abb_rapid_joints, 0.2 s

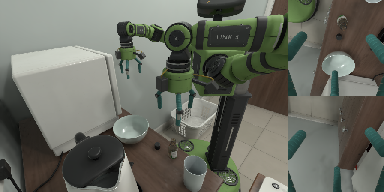R joints 115 2 -93 67 -66 98 -115, 484 43 1002, 0 0 -100, 0 100 0, 102. L joints 32 124 -17 124 125 -90 19, 278 399 997, 0 0 -100, 0 100 0, 102. Torso joints 600. Camera 331 785 1272, 10 -87 -48, -99 -8 -6
T_ROB_R: MoveAbsJ [114.6,2.1,-93.2,66.6,-66.5,97.6,-114.6], vmax, fine, tool0;
T_ROB_R: g_MoveTo 101.9;
T_ROB_L: MoveAbsJ [32.0,124.5,-16.5,123.6,124.7,-89.5,18.8], vmax, fine, tool0;
T_ROB_L: g_MoveTo 102.0;
Set_torso [600.4];

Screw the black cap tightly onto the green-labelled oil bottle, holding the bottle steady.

T_ROB_R: MoveAbsJ [115.0,2.0,-92.9,66.1,-66.3,98.1,-114.8], vmax, fine, tool0;
T_ROB_R: g_MoveTo 102.0;
T_ROB_L: MoveAbsJ [31.9,124.7,-15.8,123.1,125.3,-90.2,18.6], vmax, fine, tool0;
Set_torso [577.1];
